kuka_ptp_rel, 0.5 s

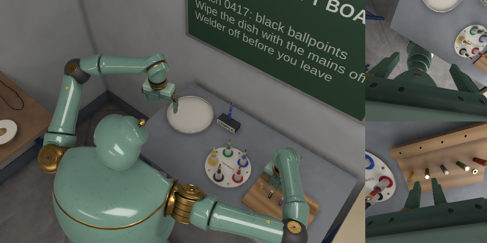R joints 56 95 -57 111 120 -97 65, 355 -501 968, 0 1 -100, -33 -94 -1, 24. L joints 129 11 -92 89 -98 116 -140, 412 -1 1201, 0 0 -100, 0 -100 0, 110. Torso joints 327. Base. Camera -318 -401 2166, 56 24 -79, 36 -93 -3

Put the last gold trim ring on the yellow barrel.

R: PTP_REL {A1 -2.51, A2 9.96, A3 -11.98, A4 -8.84, A5 -0.39, A6 17.90, A7 -26.42}
